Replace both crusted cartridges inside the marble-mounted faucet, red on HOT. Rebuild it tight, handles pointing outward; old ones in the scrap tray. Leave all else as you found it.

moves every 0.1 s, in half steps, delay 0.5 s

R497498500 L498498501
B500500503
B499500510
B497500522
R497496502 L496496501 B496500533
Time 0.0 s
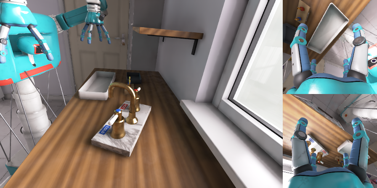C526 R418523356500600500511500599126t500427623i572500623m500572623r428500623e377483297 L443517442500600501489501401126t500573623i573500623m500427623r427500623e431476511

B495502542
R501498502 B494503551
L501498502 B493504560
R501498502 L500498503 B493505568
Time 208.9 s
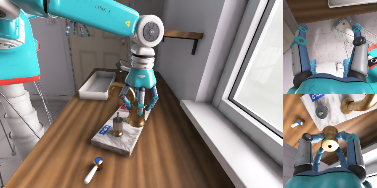C526 R508557342499600501600501507039t500474623i526500623m500527623r473500623e439487325 L395517506500600500567501425126t500573623i573500623m500427623r427500623e334476542

R500530497
R499516498t500509497i488500496m500487496r514500495
Rt500501500i499500500m500499500r501500500
R497498500t500498500i501500500m500501500r499500500
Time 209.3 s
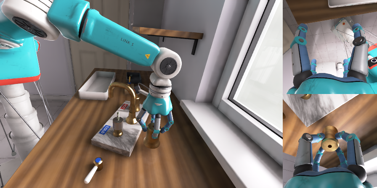C526 R519574338500600500600500498039t500474623i526500623m500527623r473500623e450495335 L395517506500600500567501425126t500573623i573500623m500427623r427500623e334476542

Rt500497500i502500500m500502500r497500500
Rt500496500i503500500m500503500r497500500
Rt500492500i508500500m500508500r492500500
Rt500491500i509500500m500509500r491500500
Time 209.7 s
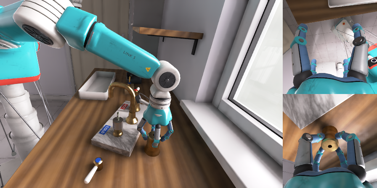C526 R519578338500600500600500498040t500474623i527500623m500527623r473500623e451498336 L394517506500600500567501425126t500573623i573500623m500427623r427500623e334476542

hold
hold
Ri502500500
hold
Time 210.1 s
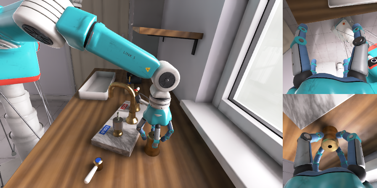C526 R519579338500600500600500498047t500470623i530500623m500530623r470500624e451497336 L394517506500600500567501425126t500573623i573500623m500427623r427500623e334476542

hold
R499470498500502500500
R496440501t500504500i497500500m500496500r504500500
R484428505500502500500t500505499i493500499m500493499r507500499
R466432509500504500500t500503500i497500500m500497500r503500500
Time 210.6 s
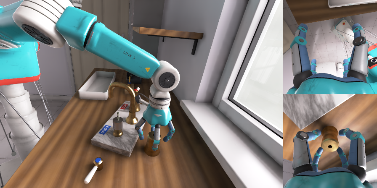C526 R519579338500600500600500498063t500462623i538500623m500538623r462500624e451497336 L394517506500600500567501425126t500573623i573500623m500427623r427500623e334476542

R446440515500506500500t500506499i491500498m500491498r509500498
R429448520500510500500t500500501i501500500m500501500r499500500
R422454524501510502500t500499500
R420460525503510500500
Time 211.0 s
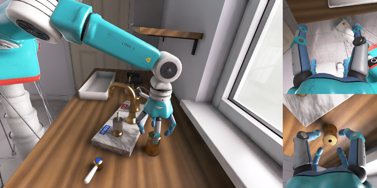C526 R518569339500600500600500497058t500464623i536500623m500536623r464500623e448493333 L394517506500600500567501425126t500573623i573500623m500427623r427500623e334476542

R422472524500510500500e442492459
R431482522500510500500e451496467
R451500516501506502500
R472516507
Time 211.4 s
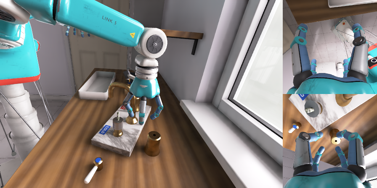C526 R506558342500600499600500491051t500467623i532500622m500532623r468500623e439487325 L394517506500600500567501425126t500573623i573500623m500427623r427500623e334476542

R490514503501502502500
hold
R499498498500500500500
hold
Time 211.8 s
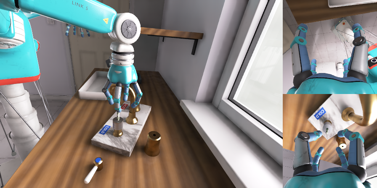C526 R490553347501600500599499484056t500465623i534500623m500535623r465500623e426484316 L394517506500600500567501425126t500573623i573500623m500427623r427500623e334476542

R500500500
R500512500500502500500
R499526498500504500500
R499536498500504500500
R500540500500504500500
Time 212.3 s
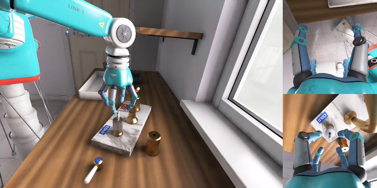C526 R488556348500600500599500483056t500465623i535500623m500535623r465500623e425483315 L394517506500600500567501425126t500573623i573500623m500427623r427500623e334476542

R500538500
R499536498
R499534498
R499528498t500504500i497500500m500496500r504500500
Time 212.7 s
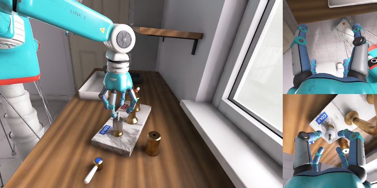C526 R488560348500600500598500481056t500465623i535500623m500535623r465500623e426483316 L394517506500600500567501425126t500573623i573500623m500427623r427500623e334476542

R500516500i496500500m500495500r505500500
Rt500504500r505500500
R499500498t500504500i496500500m500495500r505500500
Rt500504500i496500500m500495500r505500500
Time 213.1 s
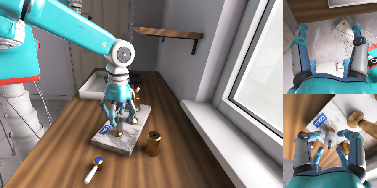C526 R488569348500600500598500480056t500465623i535500623m500535623r465500623e429484318 L394517506500600500567501425126t500573623i573500623m500427623r427500623e334476542

Rt500504500i496500500r505500500
Rt500504500i496500500m500495500r505500500
Rt500504500i496500500m500495500r505500500
Rt500504500i496500500r505500500
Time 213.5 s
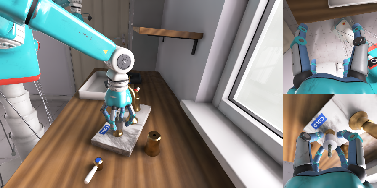C526 R488572348500600500598500480048t500469623i531500623m500530623r470500623e430484319 L394517506500600500567501425126t500573623i573500623m500427623r427500623e334476542

Rt500504500i496500500m500495500r503500500
Rt500504501i496500501m500501500r500500499
Rt500499500i496500500r500500499
Rt500505498i494500498m500491497r509500497
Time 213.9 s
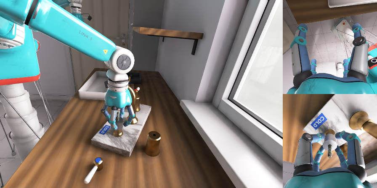C526 R488573348500600500598500480037t500474623i527500623m500525623r475500623e430484319 L394517506500600500567501425126t500573623i573500623m500427623r427500623e334476542

Rt500516492i479500489m500474488r525500488
Rt500522488i472500483m500468482r532500482
R498498501t500522488i471500482m500469481r532500481
Rt500524486i468500479m500466478r534500478
Rt500526484i465500476m500463474r537500474
Rt500527483i464500474m500462472r538500472
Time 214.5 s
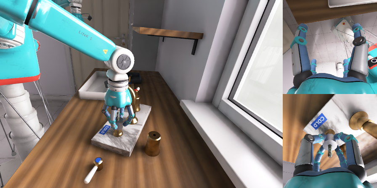C526 R488573348500600500598500480033t500477623i522500623m500524623r476500623e430484319 L394517506500600500567501425126t500573623i573500623m500427623r427500623e334476542

hold
R498496501
R498496501500478500500
R498496501500436500500
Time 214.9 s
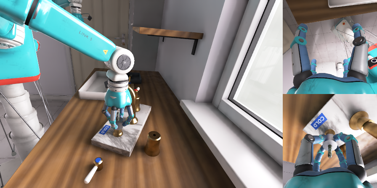C526 R488573348500600500598500480029t500479622i521500622m500522623r479500623e430484319 L394517506500600500567501425126t500573623i573500623m500427623r427500623e334476542

R498496501500404500500
R498496501500392500500
R498496501500390500500
R498496501500390500500e498506497
R498496501498388501500
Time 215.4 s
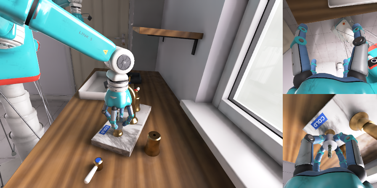C526 R488573348500600500599500486028t500480622i521500622m500521623r479500622e430484319 L394517506500600500567501425126t500573623i573500623m500427623r427500623e334476542

R498496501498388501500
R498496501498388501500
R498496501500388500500
R498496501500388500500
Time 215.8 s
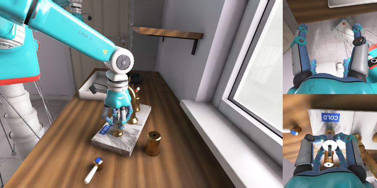C526 R488573348500600500581500559028t500479622i521500622m500521623r479500622e430484318 L394517506500600500567501425126t500573623i573500623m500427623r427500623e334476542

R498496501498388501500
R498496501498388501500
R497496502498388501500e500506497
R497496502500388500500
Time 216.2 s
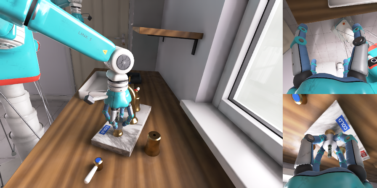C526 R488573348500600500511500599028t500479622i521500622m500521622r479500622e430485318 L394517506500600500567501425126t500573623i573500623m500427623r427500623e334476542

R497496502500388500500
R497496502498390501500
R497498502498392501500
R497498502500418500500
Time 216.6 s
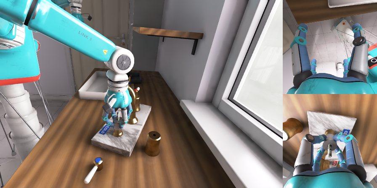C526 R488573348500600500433500574028t500479622i521500622m500521622r479500622e430485318 L395517506500600500567501425126t500573623i573500623m500427623r427500623e334476542

R496498501500460500500
R496498501500488500500i464499473m499462472r537499473
hold
hold
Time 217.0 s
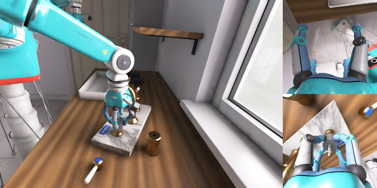C526 R488573348500600500400500501028t500479622i521500622m500521622r479500622e430485318 L395517506500600500567501425126t500573623i573500623m500427623r427500623e334476542

R498498501t500515493i479499489m499478489r522499489
R498498501500502500500t500501500i499500500m500499500r501500500
R498498501500510500500t500498500i501500500m500501500r499500500
R500498500500522500500t500497500i502500500m500502500r498500500
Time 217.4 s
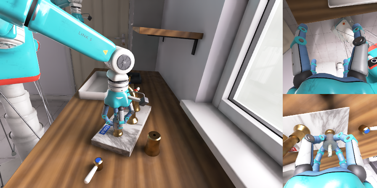C526 R488573348500600500407500464028t500479622i521500622m500521622r479500622e430485318 L395517506500600500567501425126t500573623i573500623m500427623r427500623e334476542

R499500498500550500500t500497500i502500500m500503500r497500500
R499498498500578500500t500496500i504500500m500504500r495500500
R497498500500596500500t500496500i504500500m500504500r495500500e499504498
R499498498500606500500
R499498498500610497500r498500500
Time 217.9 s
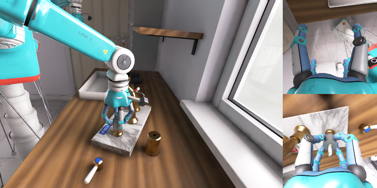C526 R488572348500600500405500469033t500477623i524500623m500523623r477500623e430485318 L394517506500600500567501425126t500573623i573500623m500427623r427500623e334476542

R500496500500610497500
R499496498500610500500
R500498500501610502500
R499498498502610499500
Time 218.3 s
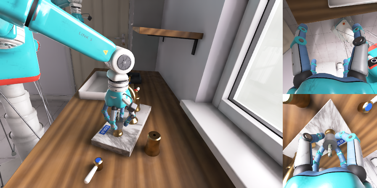C526 R488573348500600500405500530041t500473623i527500623m500527623r473500623e430485318 L394517506500600500567501425126t500573623i573500623m500427623r427500623e334476542

R500498500502610499500
R499498498500610500500e502504499
R500498500500610500500
R500496500502610499500
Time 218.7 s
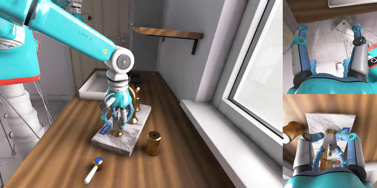C526 R488573348500600500458500591043t500472623i528500623m500529623r471500623e430485318 L394517506500600500567501425126t500573623i573500623m500427623r427500623e334476542

R499498498502610499500
R499498498502610499500
R500498500500608500500t500503500i496500500m500496500r504500500
R497498500500602500500t500511500i489500500m500488500r512500500
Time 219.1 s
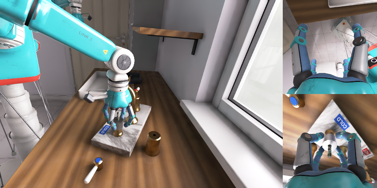C526 R488573348500600500540500592043t500472623i528500623m500529623r471500623e430485318 L394517506500600500567501425126t500573623i573500623m500427623r427500623e334476542

R499496498502590499500t500507500i493500500m500493500r507500500
R499496498502554499500t500508497i488500495m500488495r512500495
R500496500500518500500t500516491i476500487m500475486r524500486
R500494500t500524485i467500477m500466476r533500477
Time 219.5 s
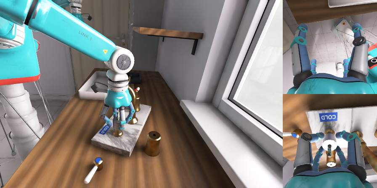C526 R488573348500600500595500532043t500472623i528500623m500529623r471500623e430484319 L394517506500600500567501425126t500573623i573500623m500427623r427500623e334476542

R500488500500492500500t500525484i465500475m500465474r535500475
R500488500502456499500t500526483i465500474m500464473r536500474e495506494
R500488500500418500500
R500488500500398500500m500464474
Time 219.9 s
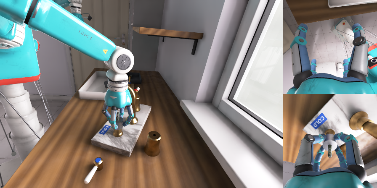C526 R488573348500600500598500480031t500478623i522500623m500522623r478500623e430484319 L394517506500600500567501425126t500573623i573500623m500427623r427500623e334476542

R500488500500392500500t500525484
R500488500499390498500
R500488500499388498500
R500488500500390500500
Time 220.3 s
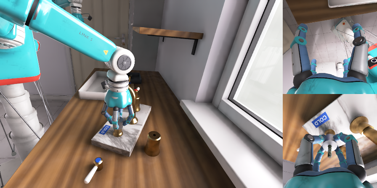C526 R488573348500600500599500512028t500479622i521500622m500521622r479500622e430485318 L395517506500600501567501425126t500573623i573500623m500427623r427500623e334476542

R500488500500390500500
R498488501500390500500
R498488501500390500500e496506495
R498488501500390500500
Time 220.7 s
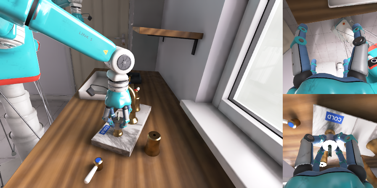C526 R488573348500600500566500575028t500479622i521500622m500521622r479500622e430485318 L395517506500600500567501425126t500573623i573500623m500427623r427500623e334476542

R498488501499390498500
R498490501499390498500
R498490501500388500500
R498490501498390501500
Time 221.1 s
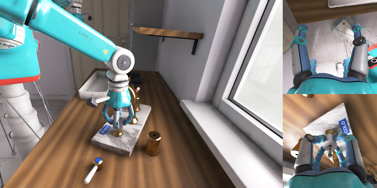C526 R488573348500600500489500599028t500479622i521500622m500521622r479500622e430485318 L395517506500600500567501425126t500573623i573500623m500427623r427500623e334476542

R498490501500390500500
R498490501500392500500
R498490501499402498500
R498490501499440498500
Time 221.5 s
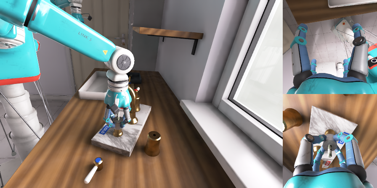C526 R488573348500600500419500559028t500479622i521500622m500521622r479500622e430485318 L395517506500600500567501425126t500573623i573500623m500427623r427500623e334476542

R498490501500478500500
Re496506495
hold
hold
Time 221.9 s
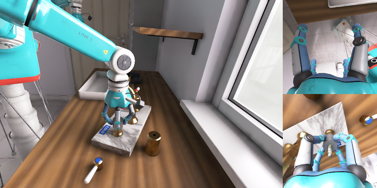C526 R488573348500600500404500473028t500479622i521500622m500521622r479500622e430485318 L395517506500600501567501425126t500573623i573500623m500427623r427500623e334476542

hold
R498492501500502500500t500520489i472500483m500471483r528500483
R500496500500504500500t500507497i489500496m500489496r511500496
R500496500500510500500t500499500i501500500m500501500r499500500
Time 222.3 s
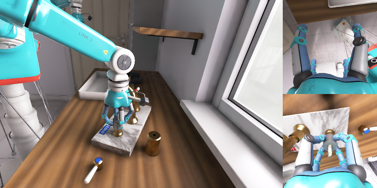C526 R488573348500600500407500463028t500479622i521500622m500521622r479500622e430486318 L395517506500600500567501425126t500573623i573500623m500427623r427500623e334476542

R498496501500522500500t500498500i502500500m500502500r498500500
R497498500500550500500t500497500i503500500m500502500r497500500
R499498498500580500500t500496500m500502500r497500500
R499498498500598500500t500497500i502500499m500501499
R499498498500606500500t500499500m500501499
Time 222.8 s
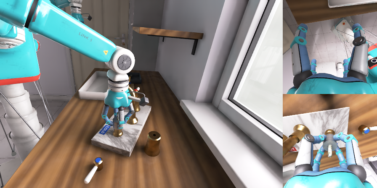C526 R488573348500600500406500465029t500479622i521500622m500522623r479500622e430486318 L394517506500600500567501425126t500573623i573500623m500427623r427500623e334476542

R496498498500610500500m500502500r498500500
R497498500502610499500t500499500i502500500
R499498498500610500500t500498501i502500501m500502501r498500500
R499498498500610500500i502500501e499504498
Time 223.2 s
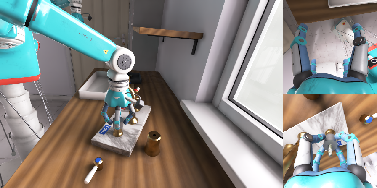C526 R488572348500600500400500501036t500476622i525500623m500525623r476500623e430485318 L394517506500600500567501425126t500573623i573500623m500427623r427500623e334476542

R499498498500610500500t500498501m500502500r498500500
R499496498502610499500
R499498498500610500500
R500498500500610500500
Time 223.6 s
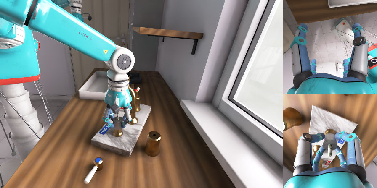C526 R488572348500600500432500574039t500474622i526500622m500526623r474500623e430485318 L394517506500600500567501425126t500573623i573500623m500427623r427500623e334476542

R500498500500610500500
R498498501502610499500
R497498500502610499500
R499496498502608499500t500505500i497500500m500496500r503500500e498504497
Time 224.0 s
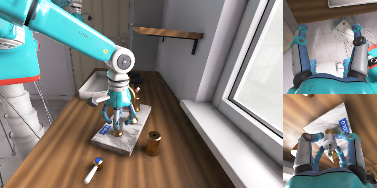C526 R488572348500600500510500600043t500472623i528500623m500528623r472500623e430485318 L394517506500600500567501425126t500573623i573500623m500427623r427500623e334476542

R499496498500602500500t500511500i489500500m500489500r511500500
R500496500500588500500m500489500
R499498498500554500500t500501499i495500500m500495500r507500500
Rt500507497i493500497m500492497r507500497
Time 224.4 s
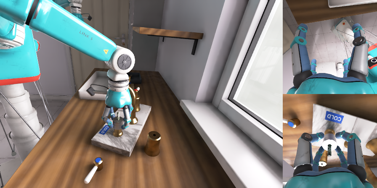C526 R488573348500600500580500559044t500472623i528500623m500529623r471500623e430484319 L394517506500600500567501425126t500573623i573500623m500427623r427500623e334476542

R500496500t500519490i477500487m500477487r523500487
R499492498500494500500t500528484i465500476m500465476r534500477
R500490500500456500500t500530480i462500471m500462471r538500472
R500490500500416500500
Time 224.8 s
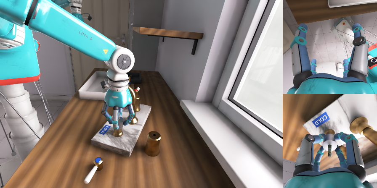C526 R488572348500600500599500488032t500478624i522500624m500523624r477500623e430485318 L394517506500600500567501425126t500573623i573500623m500427623r427500623e334476542

R500490500500398500500t500529481i463500472
R500490500500392500500
R500490500500390500500
R500490500500390500500
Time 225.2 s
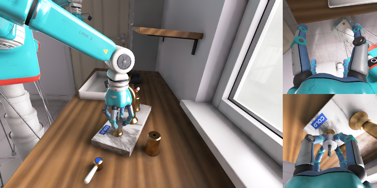C526 R488572348500600500598500481029t500479623i521500623m500521623r478500623e430485318 L395517506500600500567501425126t500573623i573500623m500427623r427500623e334476542

R500490500500390500500e496506495
R500490500500390500500
R500490500500390500500
R500492500499390498500
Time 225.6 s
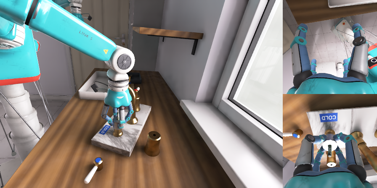C526 R488572348499600500586501551028t500480623i520500623m500521623r479500622e430485319 L395517506500600500567501425126t500573623i573500623m500427623r427500623e334476542

R500492500500390500500
R500490500500390500500
R500492500500390500500
R498492501500388500500
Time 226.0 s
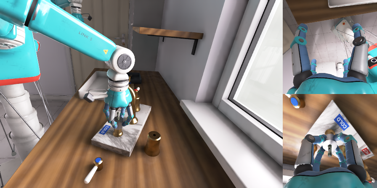C526 R488572348499600500520500598028t500480623i521500623m500521623r479500622e430485318 L395517506500600500567501425126t500573623i573500623m500427623r427500623e334476542

R498492501500388500500
R498492501500390500500e496506495
R498492501500394500500
R498492501500402500500
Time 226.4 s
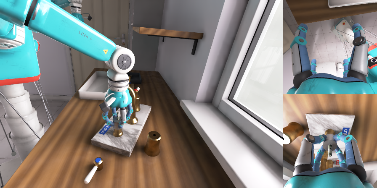C526 R488572348500600500441500581028t500480623i521500623m500521623r479500622e430485318 L395517506500600500567501425126t500573623i573500623m500427623r427500623e334476542

R498492501499440498500
R498492501499478498500
R498492501500496500500
hold
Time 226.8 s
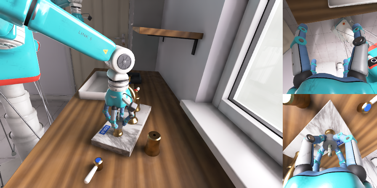C526 R488572348500600500401500510028t500480623i521500623m500521623r479500622e430485318 L395517506500600500567501425126t500573623i573500623m500427623r427500623e334476542

Rt500522488i470500481m500469481r530500482
R498496501t500508496i488500495m500488495r511500495
R498498501500504500500t500499500i501500500m500501500r499500500
R498498501500512500500t500498500i502500500m500502500r498500500
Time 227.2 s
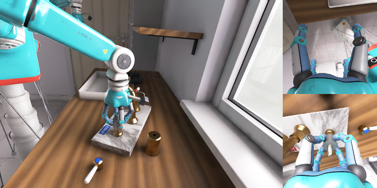C526 R488572348500600500407500464028t500480623i521500623m500521623r479500622e430486318 L395517506500600500567501425126t500573623i573500623m500427623r427500623e334476542

R497498500500522500500t500497500i503500500m500503500r497500500
R499500498500550500500t500496500i503500500m500503500r496500500
R499500498500578500500t500495500i505500500m500505500r495500500
R499498498500596500500t500496500m500504500
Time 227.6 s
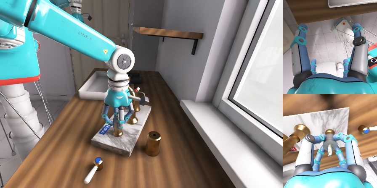C526 R488572348500600500407500464030t500479623i521500623m500522623r478500623e430486318 L394517506500600500567501425126t500573623i573500623m500427623r427500623e334476542

R497498500502606499500i503500500m500502500
R497498500502610499500
R498496497500610500500
R499496498500610500500e500506497
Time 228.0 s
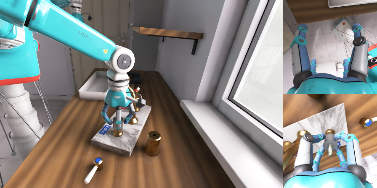C526 R488572348500600500400500492037t500475623i525500623m500526623r475500623e430485318 L394517506500600500567501425126t500573623i573500623m500427623r427500623e334476542

R500498500500610500500
R500498500502610499500
R499498498502610499500
R499498498502610499500
